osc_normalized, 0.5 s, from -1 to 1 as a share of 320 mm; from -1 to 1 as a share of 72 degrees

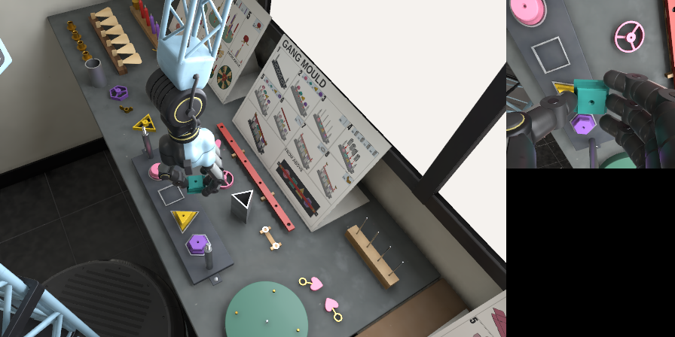R 300 -307 128, 4 -4 -100, 36 -93 5, 32, tips 0 -28 176, 30 23 177, 0 27 179, -30 23 177. Camera -172 -514 905, 57 9 -82, 23 -97 6

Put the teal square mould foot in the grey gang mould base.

[0.022, 0.207, -0.162, -0.003, 0.004, 0.265, 0.78, 0.000, 0.000, 0.000, 0.000, 0.000, 0.000, 0.000, 0.000, 0.000, 0.000, 0.000, 0.000]
